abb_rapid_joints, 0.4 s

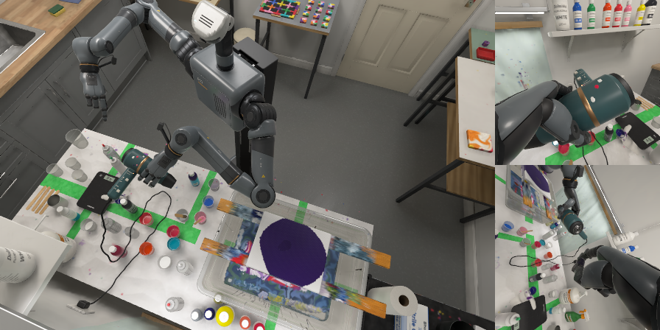R joints -30 100 49 127 121 -51 -42, 491 -274 532, 39 -2 -92, 34 93 13, 0, tips 36 77 94, 30 110 121, 6 40 65, -13 37 59. L joints 35 50 -43 144 20 -91 107, 496 50 456, 27 -48 -83, -92 -38 -8, 60, tips 16 -12 125, 28 -96 126, 6 -82 126, -16 -89 121. Torso joints 800. Base. Camera 539 622 1365, -32 -32 -89, -72 69 1
T_ROB_R: MoveAbsJ [-29.7,100.2,48.7,126.6,120.6,-50.9,-42.0], vmax, fine, tool0;
T_ROB_R: g_MoveTo 0.0;
T_ROB_R: Set_thumb [35.5,77.0,94.1];
T_ROB_R: Set_index [29.5,110.1,120.7];
T_ROB_R: Set_middle [5.6,40.4,64.7];
T_ROB_R: Set_ring [-13.0,37.4,59.3];
T_ROB_L: MoveAbsJ [35.3,49.6,-43.1,143.8,19.8,-91.1,106.9], vmax, fine, tool0;
T_ROB_L: g_MoveTo 60.2;
T_ROB_L: Set_thumb [16.4,-12.5,125.1];
T_ROB_L: Set_index [28.0,-96.0,125.8];
T_ROB_L: Set_middle [5.6,-82.4,126.1];
T_ROB_L: Set_ring [-16.4,-89.2,120.9];
Set_torso [800.4];
Set_base [0.0,0.0,0.0];

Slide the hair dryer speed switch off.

T_ROB_R: MoveAbsJ [-29.8,100.1,48.8,128.2,119.4,-50.1,-40.2], vmax, fine, tool0;
T_ROB_R: Set_thumb [35.8,77.4,94.6];
T_ROB_R: Set_index [29.8,109.3,120.6];
T_ROB_R: Set_middle [5.6,40.0,64.6];
T_ROB_R: Set_ring [-12.8,37.5,59.7];
T_ROB_L: MoveAbsJ [46.3,32.9,-68.8,137.3,-3.8,-110.0,116.4], vmax, fine, tool0;
T_ROB_L: g_MoveTo 45.4;
T_ROB_L: Set_thumb [22.5,-60.4,114.1];
T_ROB_L: Set_index [31.1,-70.0,127.7];
T_ROB_L: Set_middle [3.6,-61.3,119.3];
T_ROB_L: Set_ring [-16.7,-89.3,120.9];
Set_torso [801.4];
Set_base [0.3,0.0,0.0];
